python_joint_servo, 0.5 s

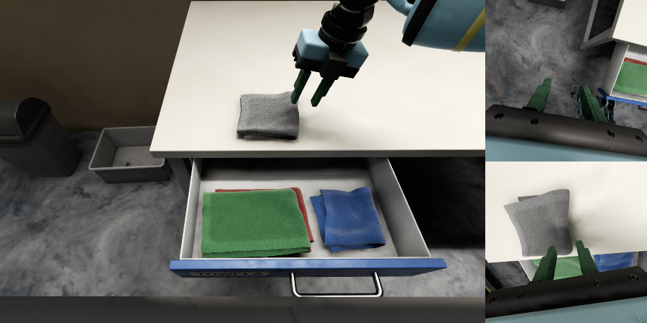R joints 133 30 -98 82 107 -80 50, 589 -130 884, -2 19 -98, 1 -98 -19, 35. L joints 144 79 -80 134 106 -103 56, 372 339 989, 17 0 -99, -1 -100 0, 49. Torso joints 314. Base. Head 0 56. Camera 214 0 1203, 56 0 -83, 0 -100 0
right.servo_j([2.320, 0.523, -1.715, 1.436, 1.862, -1.394, 0.878])
right.gripper.move(0.035)
left.servo_j([2.508, 1.374, -1.398, 2.331, 1.848, -1.801, 0.985])
left.gripper.move(0.049)
torso.move(0.314)
base.move(0.000, 0.000, 0.000)
head.move(0.001, 0.976)

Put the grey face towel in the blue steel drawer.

right.servo_j([2.323, 0.443, -1.727, 1.306, 1.886, -1.382, 0.828])
left.servo_j([2.515, 1.372, -1.394, 2.328, 1.855, -1.806, 0.986])
torso.move(0.312)
head.move(0.003, 0.977)
